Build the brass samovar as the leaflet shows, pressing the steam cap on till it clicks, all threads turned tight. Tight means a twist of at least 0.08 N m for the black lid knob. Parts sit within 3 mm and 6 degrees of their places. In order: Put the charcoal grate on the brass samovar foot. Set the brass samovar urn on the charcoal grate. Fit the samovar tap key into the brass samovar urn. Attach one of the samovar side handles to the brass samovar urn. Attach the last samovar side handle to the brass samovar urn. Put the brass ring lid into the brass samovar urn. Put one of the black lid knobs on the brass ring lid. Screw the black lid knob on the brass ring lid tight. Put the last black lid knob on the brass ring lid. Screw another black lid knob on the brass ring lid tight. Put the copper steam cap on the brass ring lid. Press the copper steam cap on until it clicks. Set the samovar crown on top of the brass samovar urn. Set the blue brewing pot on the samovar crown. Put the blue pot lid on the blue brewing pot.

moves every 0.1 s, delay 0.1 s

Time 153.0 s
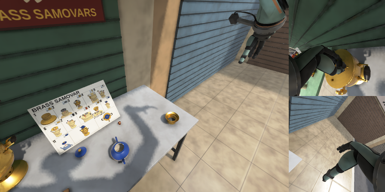C539 R596540356500600501581499558081t513490603i518589604m503590605e609513275 L344601310500600500600500498017t512478605i520448606m505448605e364554234

hold
hold
hold
hold
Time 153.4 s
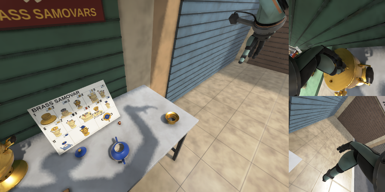C539 R596540356500600501581499558081t513490603i518589604m503590605e609513275 L342605309500600500600500500017t512478605i520448606m505448605e364555233

hold
hold
L502498499
hold
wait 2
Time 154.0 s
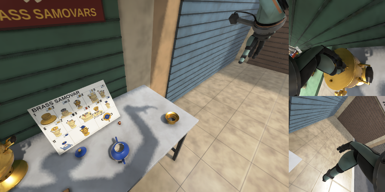C539 R596540356500600501581499558081t513490603i518589604m503590605e609513275 L342605309500600500600500500017t512478605i520448606m505448605e364555233

L501502499
L501506499
L500507499
L500507499
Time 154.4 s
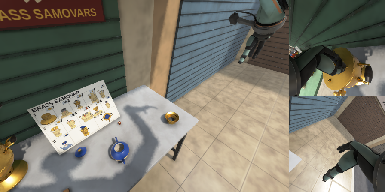C539 R596540356500600501581499558081t513490603i518589604m503590605e609513275 L342607309500600500600500500017t512478605i520448606m505448605e364556233

L501508499
L501508499
L501505499
hold
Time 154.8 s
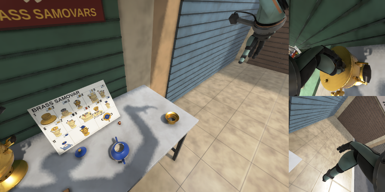C539 R596540356500600501581499558081t513490603i518589604m503590605e609513275 L342610309500600500600500500017t512478605i520448606m505448605e364558233

hold
hold
hold
L500499499500522500500
L500500499500545500500e497481468
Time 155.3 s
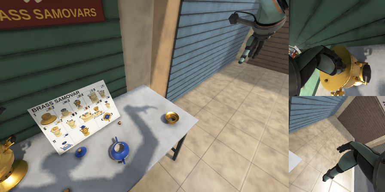C539 R596540356500600501581499558081t513490603i518589604m503590605e609513275 L342611309500600500600500496017t512478605i520448606m505448605e364559234

L500500499500554500500
L500500499500554500500
L501500499500552500500
L501500500500549500500
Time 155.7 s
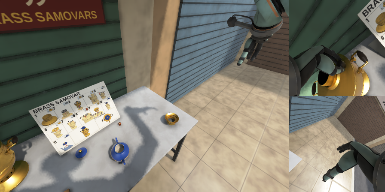C539 R596541357500600501581499558081t513490603i518589604m503590605e609513276 L342612310500600500567499426017t513478604i520448606m505448605e363550222

Re498500501 L500499501500549500500e499527490
L499499500500550500500
L499499498501552500500
L501499499501554500500
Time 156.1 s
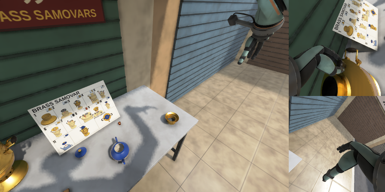C539 R596540356500600501581500558081t513490603i518589604m503590605e609512276 L342611310500600499499499400017t513478605i520448606m505448605e363556218

L502499500501555499500
L502499500500555499500
L503499500500541500500t501482495
L502499500500519501500
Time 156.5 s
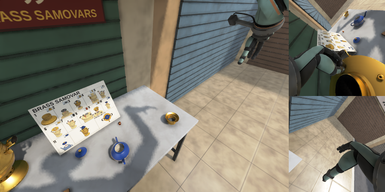C539 R596540356500600501581499558081t513490603i518589604m503590605e609512276 L342611310501600500428501431017t513478605i520448606m505448605e366569235

hold
hold
Lt502483495m500505498
Lt501492498i499506498m500503499
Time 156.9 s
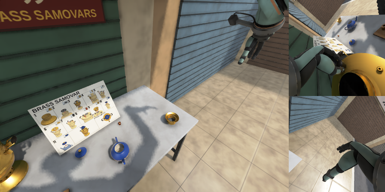C539 R596540356500600501581499558081t513490603i518589604m503590605e609512275 L342611310500600500422500437017t512478605i520448606m505448605e367570241

L501499499t501500500i500499500m500501500
Lt500501500m500499500
Lt500501500i500498500m500498500
Lt500502500i500498500m500497500
Lt500503500i500497500m500496500
Lt501504500i499492499m500495500
Lt501501500i500494499
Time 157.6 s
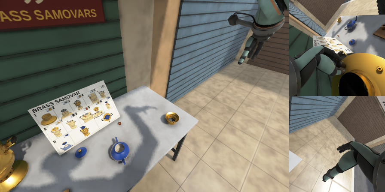C539 R596540356500600501581499558081t513490603i518589604m503590605e609512275 L343612310500600500422500437024t512481605i520445606m505444605e367570240

Lt501499500i500497499
Lt500498500m500499500
L500498498
hold
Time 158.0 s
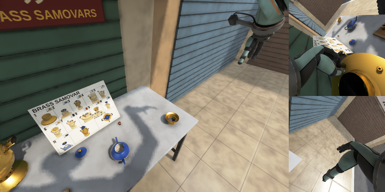C539 R596540356500600501581499558081t513490603i518589604m503590605e609512275 L343612310500600500422500437029t513482605i520440605m505441605e367570240

L500498498500485500500
L500498498500463500500
L500498497500450500500
L501498497501446500500
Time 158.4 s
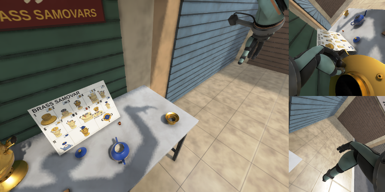C539 R596540356500600500581500558081t513490603i518589604m503590605e609512275 L342612309500600499441499419028t513481605i520440605m505441605e365569231

L501497499501446500500
L502498501501448500500
L504499501501451500500e502454503
L504499500501453500500e502476509
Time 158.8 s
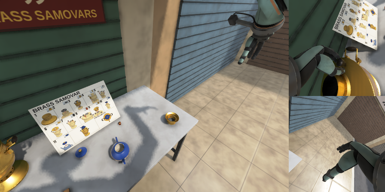C539 R596540356500600501581499558081t513490603i518589604m503590605e609512276 L342612310500600499518499402028t513481605i520440605m505441605e364552218

L501498499501452500500
L499497499501449500500
L499497499501446500500
L500498499501445501500
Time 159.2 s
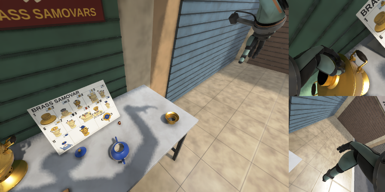C539 R596540356500600501581499558081t513490603i518589604m503590605e609512275 L342611309501600499580499440028t513481605i520440605m505441605e363548222

L502498500500453501500
L502498501499474501500
hold
hold
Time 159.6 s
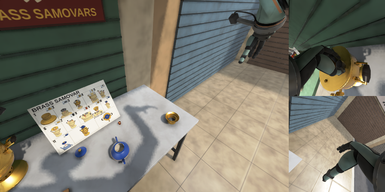C539 R596540356500600501581499558081t513490603i518589604m503590605e609512275 L342611309500600500600501499028t513481605i520440605m505441605e364559233

hold
L501498498
Lt500498500
Lt500494500i500504500m500504500
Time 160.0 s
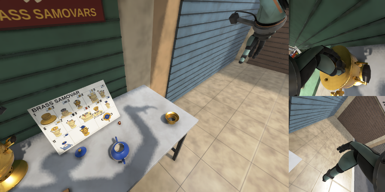C539 R596539356500600501581499558081t513490603i518589604m503590605e609512275 L342611309500600500600500500028t513481605i520440605m505441605e364559234

hold
Lt500495500i500504500m500504500
Lt500501499i500504500m500504500
Li500504500m501500500
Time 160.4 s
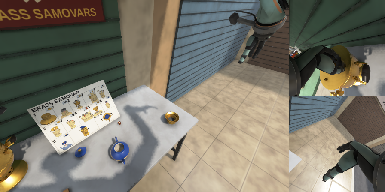C539 R596540356500600501581499558081t513490603i518589604m503590605e609512275 L342611309500600500600500500021t513477605i520444605m505444605e364559234

Lt500494499i499501500m500501500
Lt501486497i499502499m500503498
Lt502482495i499504498m499506497
Lt502485496i499506498m500507497
Li499507498
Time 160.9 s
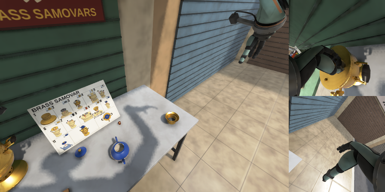C539 R596540356500600501581499558081t513490603i518589604m503590605e609512275 L342611309500600500600500500018t513475604i520444605m505444605e364559234

L500498499500516500500t501486496
L500499498500538500500
L500499498500550500500t501484495i499508498m499508497
L501499498500554499500
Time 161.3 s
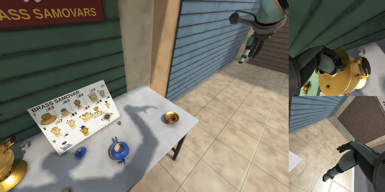C539 R596540356500600501581499558081t513490603i518589604m503590605e609512275 L342611309500600500593500464018t513475604i520444605m506445605e363555228

L501499498500553499500
L501499499501550500500e502486488
L500498501501547500500e498519490
L498498500501547500500
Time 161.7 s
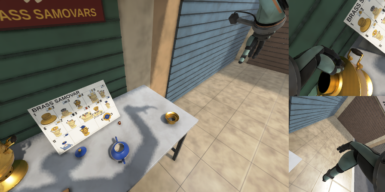C539 R596540356500600501581499558081t513490603i518589604m503590605e609512276 L342611309500600499541499409018t513475604i520444605m505445605e364544219

L498498498501549500500
L500498499501552500500
L502498500500554499500
L503498500500555500500t499485495
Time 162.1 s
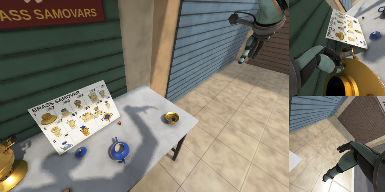C539 R596540356500600501581499558081t513490603i518589604m503590605e609512276 L342611309500600500467500406018t513475604i520444605m505445605e364563221

L503498500500548500500
L502498500500527500500
hold
hold
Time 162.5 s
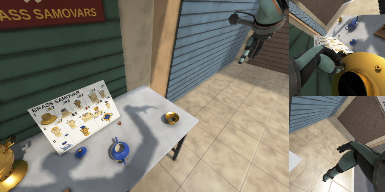C539 R596540356500600501581499558081t513490603i518589604m503590605e609512275 L342611309501600501422501437018t513475604i520445605m505445605e367569239

hold
Lt500490497i499505499m500504499
Lt500498500i500501500m500501500
L501498499500501500500t500501500i500499500m500499500
Lt500501500i500499500m500499500
